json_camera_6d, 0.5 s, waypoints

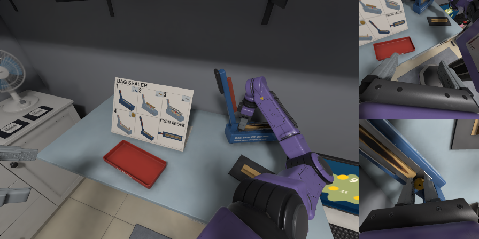R 315 26 758, 0 76 65, -52 56 -64, 24. L -315 109 311, 69 22 69, 50 54 -68, 94. Base. Camera 1452, 0 -76 -65
{"right": {"position": [0.315, 0.026, 0.758], "rotation": [0.852, 0.340, -0.399, -0.524, 0.558, -0.643], "gripper": 0.024}, "left": {"position": [-0.315, 0.109, 0.311], "rotation": [0.523, -0.811, -0.262, 0.498, 0.540, -0.678], "gripper": 0.094}, "base": [0.000, 0.000, 0.000]}

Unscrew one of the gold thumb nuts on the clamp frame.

{"right": {"position": [0.314, 0.022, 0.762], "rotation": [0.777, -0.418, 0.471, 0.630, 0.503, -0.592], "gripper": 0.016}, "left": {"position": [-0.315, 0.109, 0.311], "rotation": [0.523, -0.811, -0.262, 0.498, 0.540, -0.678], "gripper": 0.094}, "base": [0.000, 0.000, 0.000]}
